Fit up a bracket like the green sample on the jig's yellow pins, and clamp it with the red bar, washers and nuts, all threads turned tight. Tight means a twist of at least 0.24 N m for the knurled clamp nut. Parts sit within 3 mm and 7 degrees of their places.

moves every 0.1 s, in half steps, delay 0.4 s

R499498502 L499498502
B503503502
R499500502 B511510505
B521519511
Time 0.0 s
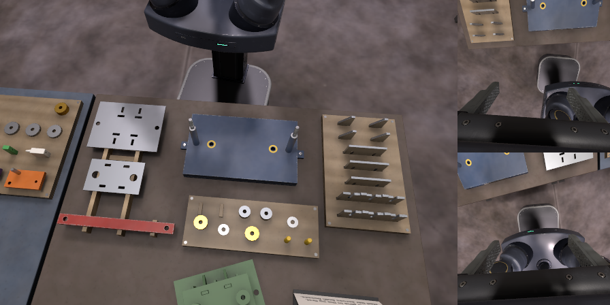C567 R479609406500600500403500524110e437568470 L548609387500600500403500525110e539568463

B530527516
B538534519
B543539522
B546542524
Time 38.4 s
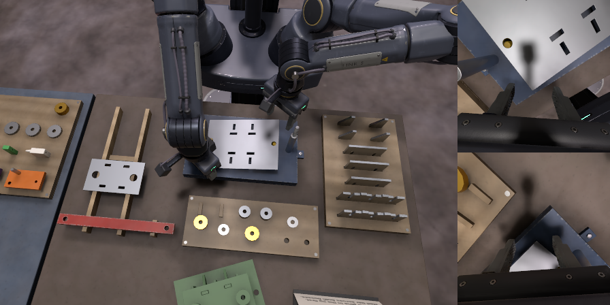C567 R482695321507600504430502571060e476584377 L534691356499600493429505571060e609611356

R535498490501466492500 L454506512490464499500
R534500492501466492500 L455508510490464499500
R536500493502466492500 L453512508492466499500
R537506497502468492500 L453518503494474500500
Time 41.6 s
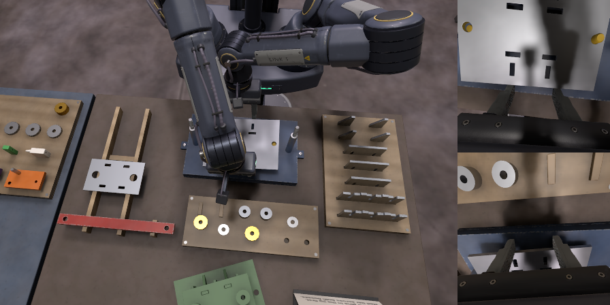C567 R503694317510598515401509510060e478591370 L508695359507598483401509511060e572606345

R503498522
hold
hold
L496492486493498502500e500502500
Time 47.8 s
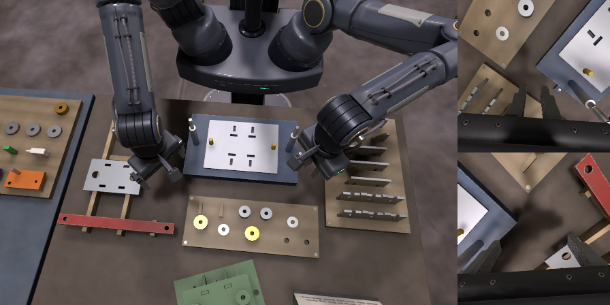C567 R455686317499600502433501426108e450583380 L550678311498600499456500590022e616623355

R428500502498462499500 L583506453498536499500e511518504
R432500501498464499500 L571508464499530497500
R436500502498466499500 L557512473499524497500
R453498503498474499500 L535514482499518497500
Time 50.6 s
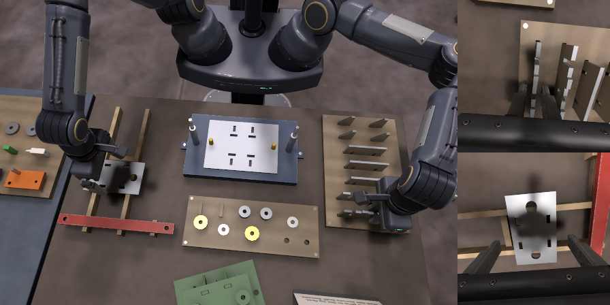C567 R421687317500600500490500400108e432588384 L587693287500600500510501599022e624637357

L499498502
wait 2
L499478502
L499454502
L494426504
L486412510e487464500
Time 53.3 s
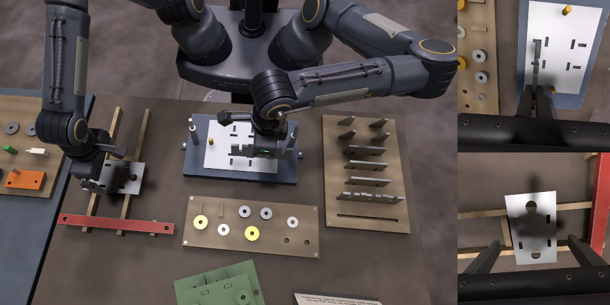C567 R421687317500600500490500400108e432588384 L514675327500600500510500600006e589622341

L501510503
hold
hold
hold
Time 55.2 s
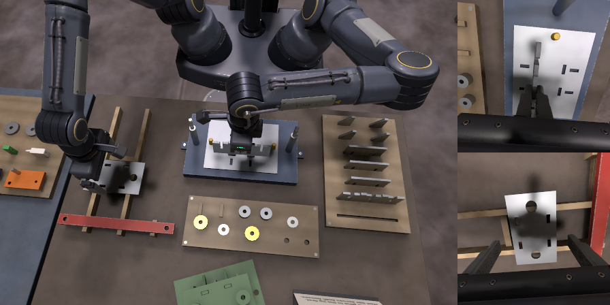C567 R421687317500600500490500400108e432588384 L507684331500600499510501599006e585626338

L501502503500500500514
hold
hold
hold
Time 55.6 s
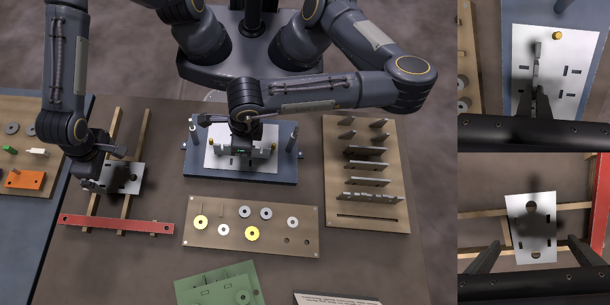C567 R421687317500600500490500400108e432588384 L507687331499600500510500599006e585627338

hold
hold
hold
hold
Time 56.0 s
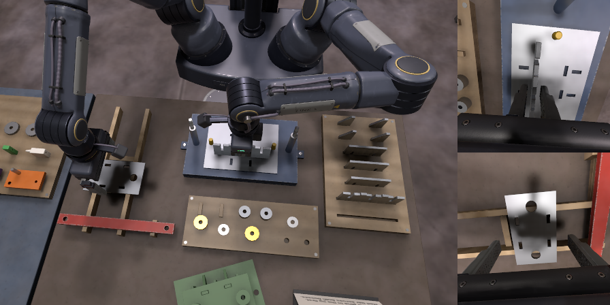C567 R421687317500600500490500400108e432588384 L507687331500600500510500599020e585628338

L501476503
L502452501500500500503
L509430499e503468511
L518420495e510468514
L537430489e525472519
L555452480e541482522
L579476471e561494524
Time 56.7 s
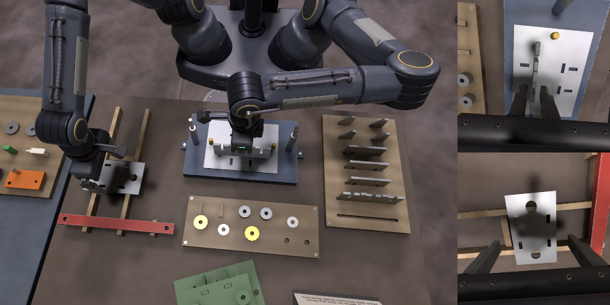C567 R421687317500600500490500400108e432588384 L507681331500600500510500599020e585625339

L593496465e573506526
L603512462e577514529
L605520461e575518533
L603524462e568518535
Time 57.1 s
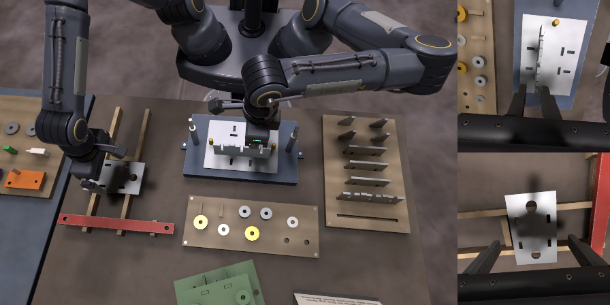C567 R421687317500600500490500400108e432588384 L516668327499600500510500599023e591619343

L603524462e562520535
L603522462e556522533
L600520463498500499500e550518533
L598522463e544518531
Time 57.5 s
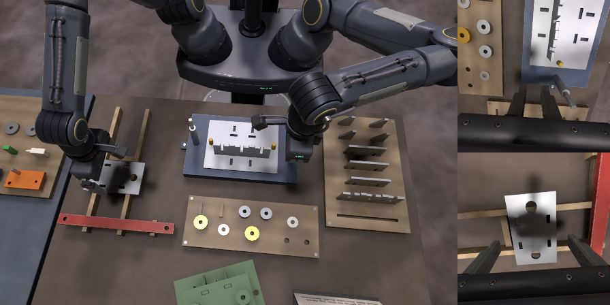C567 R421687317500600500490500400108e432588384 L538671319499600501510499599023e607621349

L598522463e537518529
L596522464e530518525
L591520467e525516521
L576516472e518514514
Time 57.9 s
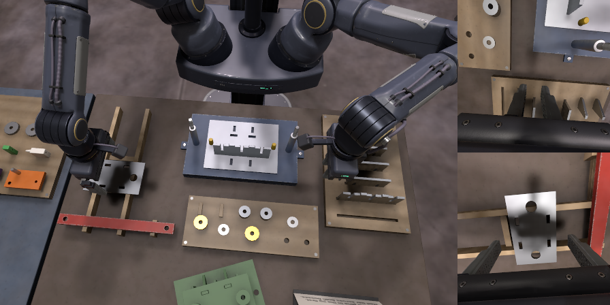C567 R421687317500600500490500400108e432588384 L560676310499600500510500599023e620625357

L560512478e512512508
L543508485e507510504
L526504492
L511502497
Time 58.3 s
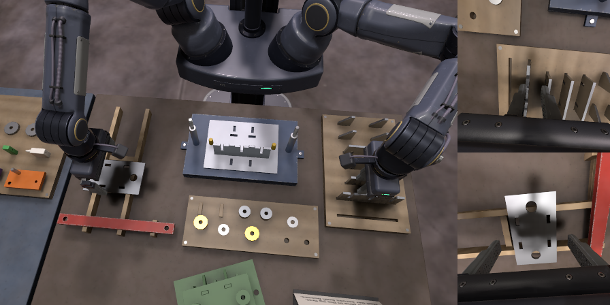C567 R421687317500600500490500400108e432588384 L580681302499600500510500599023e628629363

hold
L499498502
hold
hold
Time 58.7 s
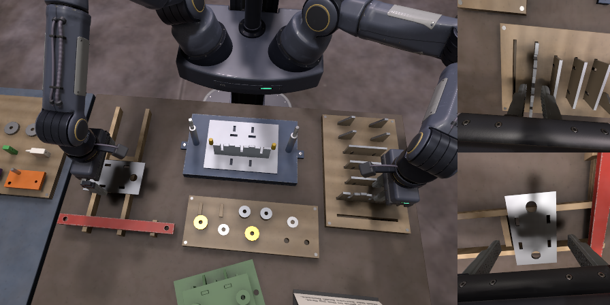C567 R421687317500600500490500400108e432588384 L588682299499600500510500599023e630631365

hold
hold
L497498503
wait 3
L500512500
L502526501501500498500
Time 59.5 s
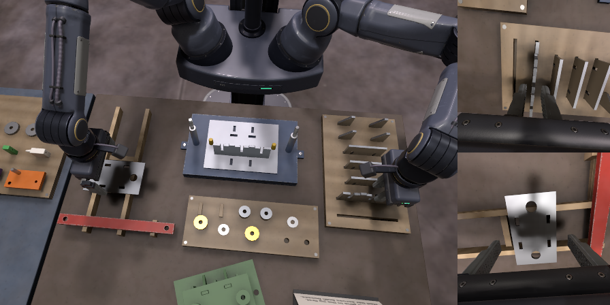C567 R421687317500600500490500400108e432588384 L588682299499600500510500599023e630631365

L501536503
L499536502
L499532502e505524497
L499524502
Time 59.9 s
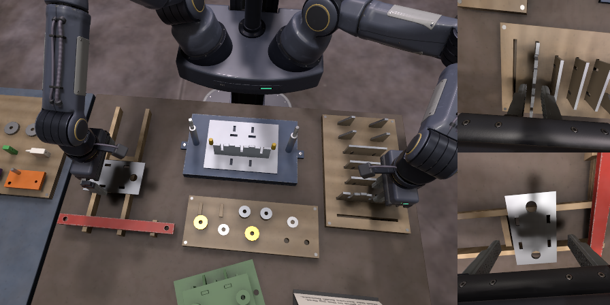C567 R421687317500600500490500400108e432588384 L588684299500600500510500599023e630631365

L499512502
L499504502
hold
L499498502500500500477
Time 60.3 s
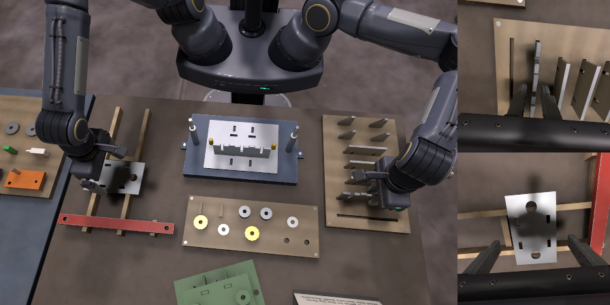C567 R421687317500600500490500400108e432588384 L588692299500600500510500599023e630635364

hold
hold
hold
hold
hold
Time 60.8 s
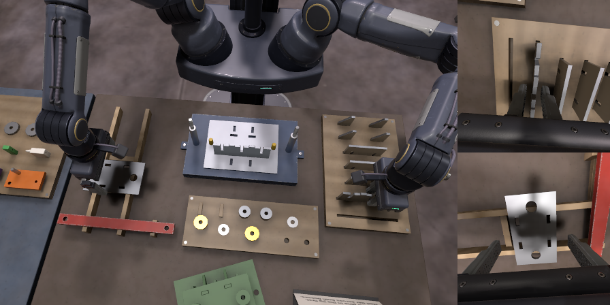C567 R421687317500600500490500400108e432588384 L588693299500600500510500599021e631636364

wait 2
L499476502
L499456502
L491442501
L481442500e484476491
L450444498e472480476
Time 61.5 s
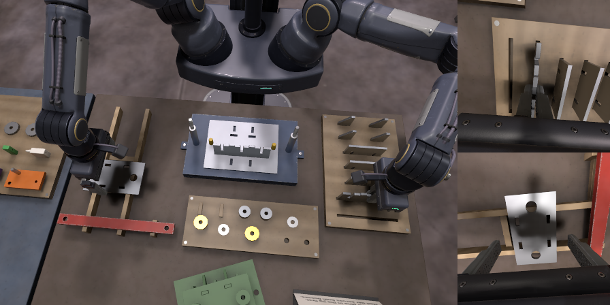C567 R421687317500600500490500400108e432588384 L588693299500600501510499599006e631636364

L423454498e461484464
L403462502498500499500e453486457
L391470506
L388476516
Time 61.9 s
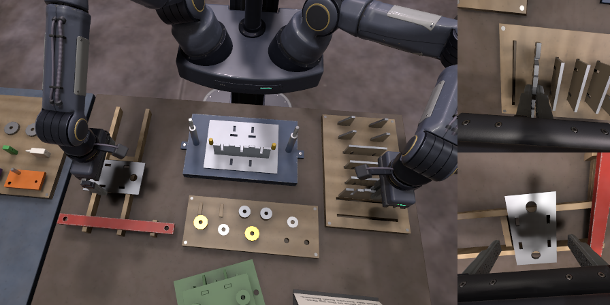C567 R421687317500600500490500400108e432588384 L586683299500600501510499599006e629631364

L389476523e444490460
L395476533e448492466
L398478540e449488471
L403478550e447470481
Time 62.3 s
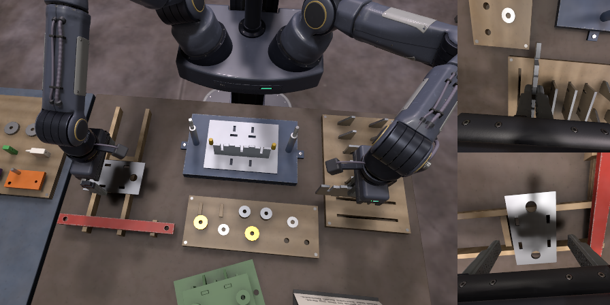C567 R421687317500600500490500400108e432588384 L567675299501600500510500599006e619627355

L407478560e449460490
L414478569
L421478575
L426478583
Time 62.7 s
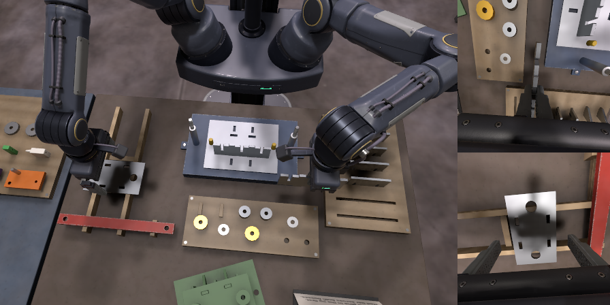C567 R421687317500600500490500400108e432588384 L544671305501600500510500600006e608624348

L432480587e458480493
L438490591e461486491
L450506587e465490493
L464530572e474502489
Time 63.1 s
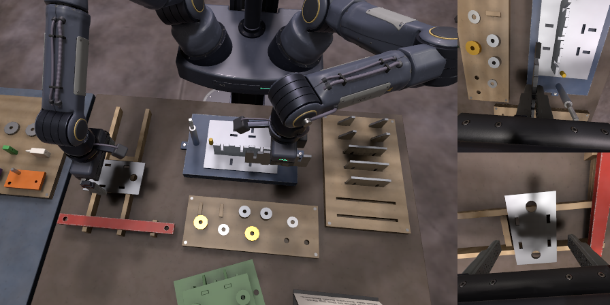C567 R421687317500600500490500400108e432588384 L525667319501600500510500600006e597617346

L476548555e479514487
L486558535e486522485
L494556519e490524486
L499542508
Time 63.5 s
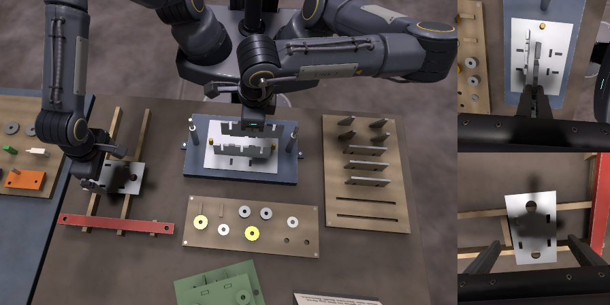C567 R421687317500600500490500400108e432588384 L512666338501600499510501599006e589613345

L501526503
L502510501
hold
L501496503
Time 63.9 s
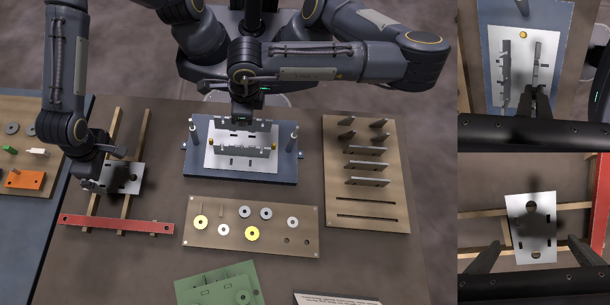C567 R421687317500600500490500400108e432588384 L508678346501600500510500599006e585617342

hold
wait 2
L504496501
hold
hold
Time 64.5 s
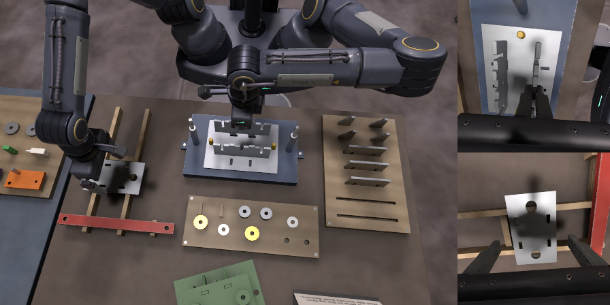C567 R421687317500600500490500400108e432588384 L508682346500600500510500599006e585618341

hold
L504508501
L506518502
L506520502
L502516501
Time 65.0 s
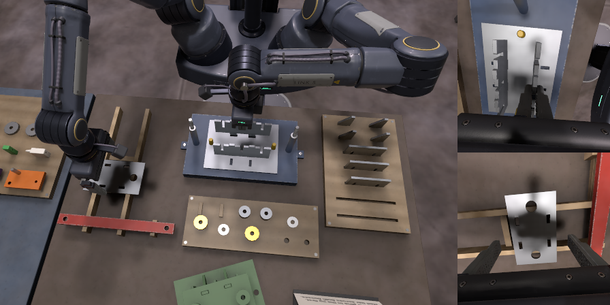C567 R421687317500600500490500400108e432588384 L508682346500600500510500599006e586618341

L501508503
hold
hold
L502502501500500500514
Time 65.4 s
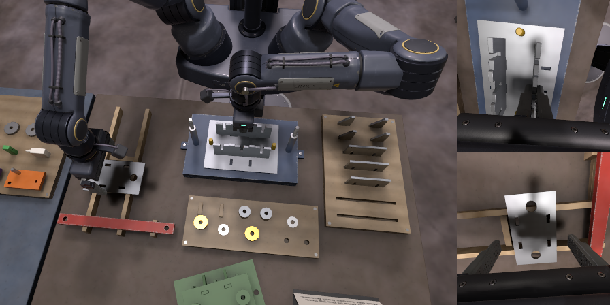C567 R421687317500600500490500400108e432588384 L508686346500600500510500599006e586619341

hold
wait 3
L501500503
hold
hold
